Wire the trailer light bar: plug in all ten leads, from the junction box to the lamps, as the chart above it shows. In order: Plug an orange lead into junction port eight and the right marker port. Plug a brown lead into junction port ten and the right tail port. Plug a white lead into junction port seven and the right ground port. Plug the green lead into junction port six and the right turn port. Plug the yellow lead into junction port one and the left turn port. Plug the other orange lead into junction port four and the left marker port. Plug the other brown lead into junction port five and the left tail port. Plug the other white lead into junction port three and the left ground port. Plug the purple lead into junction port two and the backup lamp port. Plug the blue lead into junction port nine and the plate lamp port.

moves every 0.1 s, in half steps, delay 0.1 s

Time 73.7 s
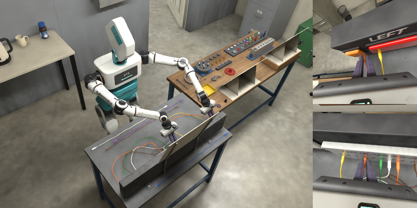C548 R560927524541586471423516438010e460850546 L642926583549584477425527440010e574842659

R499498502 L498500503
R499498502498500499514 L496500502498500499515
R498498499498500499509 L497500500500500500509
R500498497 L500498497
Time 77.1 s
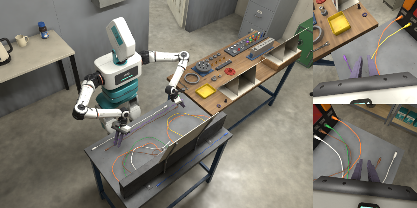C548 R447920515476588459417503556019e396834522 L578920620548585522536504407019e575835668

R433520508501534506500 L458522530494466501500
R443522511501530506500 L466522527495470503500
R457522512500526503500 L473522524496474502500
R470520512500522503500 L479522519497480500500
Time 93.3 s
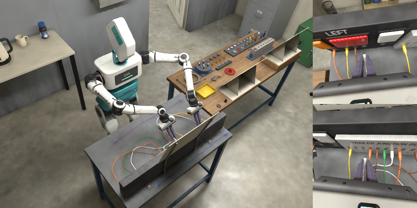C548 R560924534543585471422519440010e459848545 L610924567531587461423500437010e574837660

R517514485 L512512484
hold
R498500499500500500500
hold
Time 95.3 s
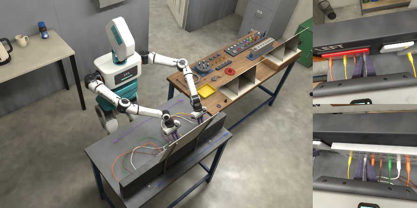C548 R566927529543586472423519439010e465852552 L615927561530588462422500437010e572841652

R500500500 L500500500
R499500502 L499500502
R499500502498500499514 L499500502500500500514
R500500500500500500509 L500498500500500500509
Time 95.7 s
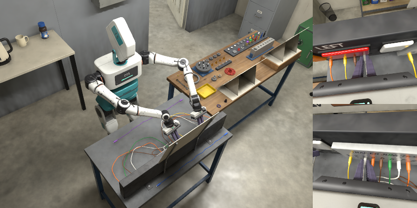C548 R566927529544585471423519439010e463852550 L615927561531587461422500437010e573840654

R501500498 L501500498
hold
hold
hold
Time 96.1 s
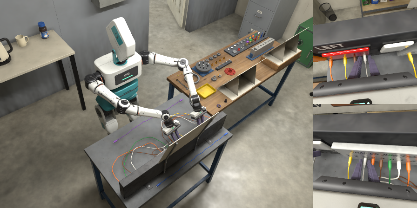C548 R566927529544585471423519439019e464852551 L615927561531586461422500437024e573840654

hold
hold
hold
hold
hold
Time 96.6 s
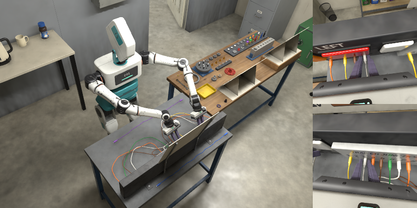C548 R566927529544585471423519439019e464852551 L615927561531586461422500437019e573840654

hold
R485482506500502500500 L493482512500498500500
R464466510500506500500 L485464529500494500500
R439460510502512501500 L477458545500488500500
R421466509502518504500 L472464557500480500500
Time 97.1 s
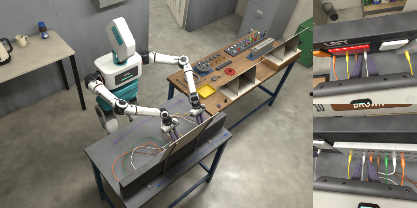C548 R559921530543585469420520443019e457846543 L612920567533586462425500434019e574836661

R407474505501526506500 L473474566500474500500e504470549
R398480503501530506500 L475480570502470501500e501472547
R395486501501532506500 L476486573502468501500
R394494498502534507500 L476492573502466501500
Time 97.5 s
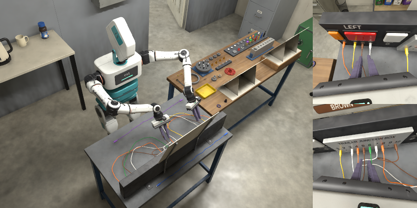C548 R537916531533586461410517461019e446838534 L606915582541586470441500419019e575830672

R397498498502534507500 L476498573502464501500
R397500498502534507500 L477500571502464501500
R398500496502534507500 L478500569502466501500
R398502496501536508500 L479502568502466501500
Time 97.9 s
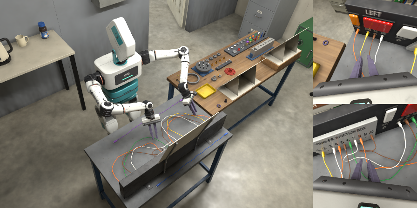C548 R515915530520587456402514485019e437835529 L601915598547586482465500406019e574830680

R400504497499536507500 L479504565500464500500
R403506497501534506500 L479506565500464500500
R403506497502534507500e466494488 L476506565502466501500
R404508498502536507500 L478506567502466501500e498514522
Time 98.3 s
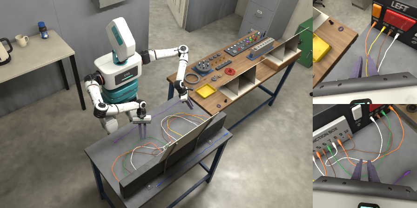C548 R493916530504588453401511511019e428834526 L596916612550586495491499400019e574832685

R408508501501536506500 L479508565502466501500e498516519
R408510503501534508500 L477510564502466501500
R412510504501534508500 L476510563502464501500
R414512506501534506500 L474512561503464500500
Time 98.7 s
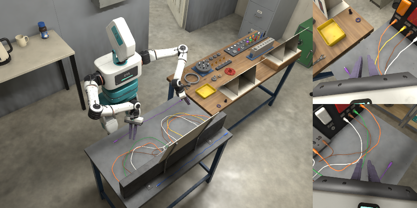C548 R473918530488588455407506537019e421835523 L590918627549587508518499402019e574835690

R418514507501534506500 L476514560503466500500
R421516509501534506500 L474516559500466500500
R429518512501534506500 L475520554500466500500
R435520515501532506500 L475522551502466501500
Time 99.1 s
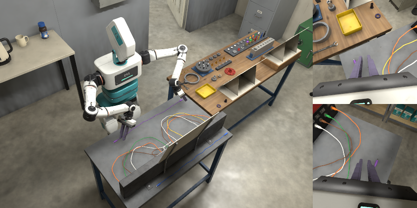C548 R456922532474588460420503559019e413838522 L585921640545587521543499410019e573837693

R448522515501528506500 L476522543502470501500
R461522517501524506500 L481522533500476500500
R472520516502520504500 L484520526500480500500
R482516514500516503500 L488516518502484501500
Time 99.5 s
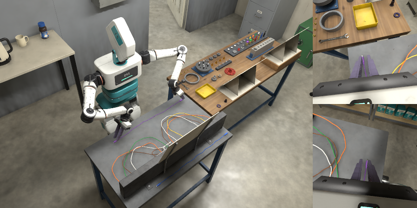C548 R446926536464587466432500573019e410842522 L580926648540587530560500420019e573839694

R492508507 L494510508502492501500
R499502502500502500500 L499504502500498500500
hold
hold
R502514504500502500500 L498512499
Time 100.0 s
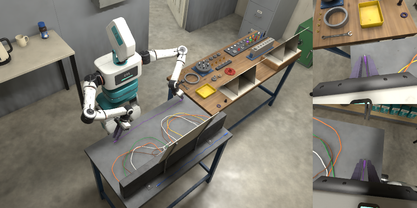C548 R445927537462587467435500576019e411843522 L579927649539586532563500423019e573840694

R502526507 L496526499
R503532505502502501500e514512501 L497532500e507504485
R503530502 L500532500e504502485
R500526503 L501526498
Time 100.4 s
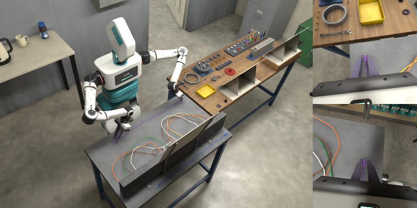C548 R446933538461587469436499577019e414846522 L579933649539586532563500422019e574841690

R499520502 L498520499
R500510500
L500502500
R500500500
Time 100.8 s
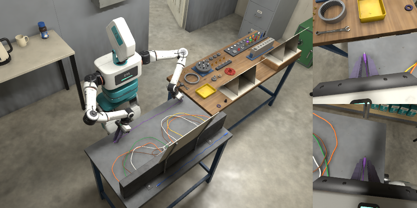C548 R446936538461587469436499577019e414847522 L579936648539586532563500422019e574842689

R500500500500500500481 L500500500500500500481
hold
hold
hold
hold
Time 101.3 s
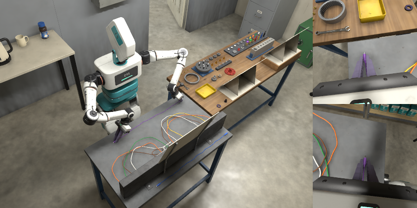C548 R446936538461587469436499577010e414847522 L579936648539586532563500422010e574842689

hold
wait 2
R513480493500492497500 L504480488497508500500
R528458487499482494500 L508458473497518500500
R546450488499476494500 L512448459497524500500
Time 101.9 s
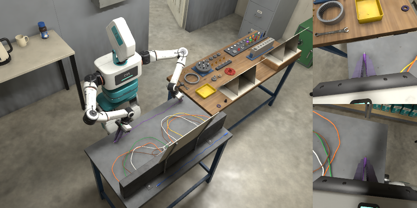C548 R449932536465587466431501573010e413844522 L580932646541587528558499418010e574840691

R559452490499472494500 L514450447497530500500
R570456492498468493500 L512456440497532500500
R579462494497466490500 L510462436497534500500
R584472498500466490500 L510470436497536500500
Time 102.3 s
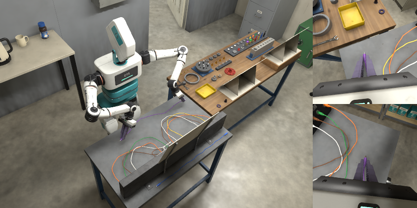C548 R464922535479589458416506554010e419838523 L582922633546588516536498407010e574837689

R584478500500466490500 L510478436496536499500
R584482503497466490500 L509482433496534499500e502484481
R586486504497466490500 L508484435497534500500
R589490507500466490500 L507488434497536500500
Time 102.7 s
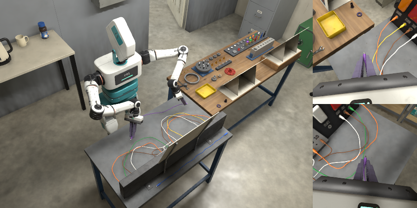C548 R483918535496589455406512531010e426836525 L584917618548588501510496401010e574833685

R588492508500466490500 L507492434496536499500
R588494508499466492500 L505494435494534501500
R589496510499466492500 L504496434496534502500
R590500512500466490500 L504496434497536500500
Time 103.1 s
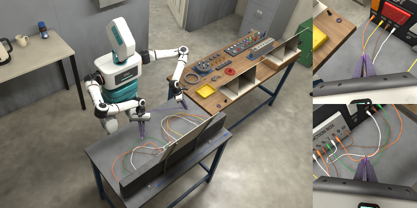C548 R503917537513589456402518506010e433836527 L586916604546588486483493402010e575833682

R591500511499466489500 L504498434496536499500
R591500511499466489500 L505500433494534501500
R594502511500464490500 L505502433494534501500e500496477
R597504510500464490500 L505504430496536499500
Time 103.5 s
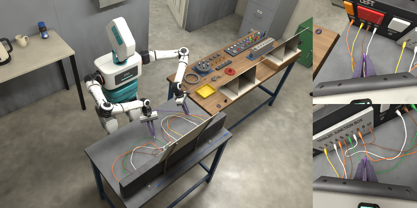C548 R523917540531587461405524480010e440837530 L587916589540587472458490410010e575832677

R598506509499466489500 L507504427497536500500
R602508507499466489500 L510508423496534502500
R604512504500468490500 L511512419494534501500
R601518498499470492500 L513516419496532499500
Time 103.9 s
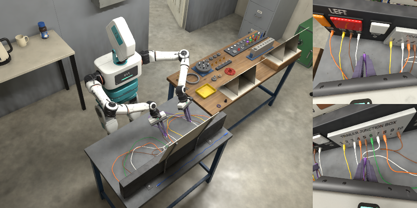C548 R546919542545584471415530456010e448842535 L589918571530587460435488425010e575834669

R597520493499474492500 L518520422497526500500
R584522488501480493500 L519524431497520500500
R569526484499486494500 L519526441497514500500
R553526481501492496500 L519524454498508499500
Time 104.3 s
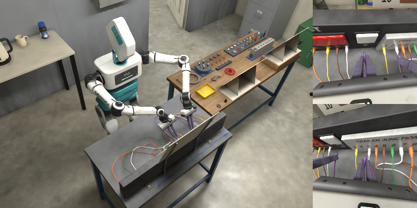C548 R565924539553582478425533443010e457849543 L593923556523586455424487437010e573838657

R535522482500496497500 L518522468498504499500
R517514488 L511514483
hold
hold
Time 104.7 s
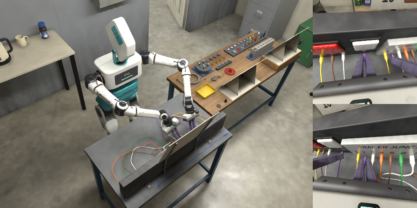C548 R570927537554581479427534441010e460852547 L596926551522586454423487438010e572841652

hold
R501498498 L500500497
R502498497 L502502494
R505498494 L505502491
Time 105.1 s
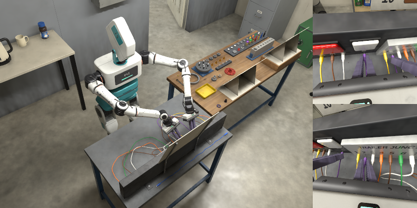C548 R570927537554581479427534441010e461852547 L596926551522586454423487438010e572841652

R507500491 L509500489
R510500490 L509500489
R510500487 L510500487
R511500486 L512500484
